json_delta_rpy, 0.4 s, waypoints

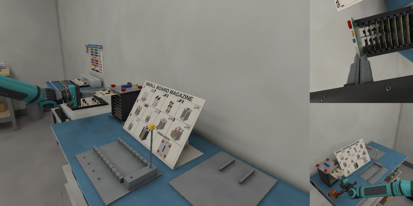R 761 52 184, 96 -29 0, 0 0 -100, 1. Base. Camera 268 -824 463, 72 61 -32, 66 -75 4

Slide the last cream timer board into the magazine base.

{"arm": {"position": {"x": 46.7, "y": -5.7, "z": 0.1}, "rotation": {"roll": 0.0, "pitch": -0.1, "yaw": 0.0}}, "base": {"forward": -0.1, "left": 0.1, "turn_left": 0.0}}
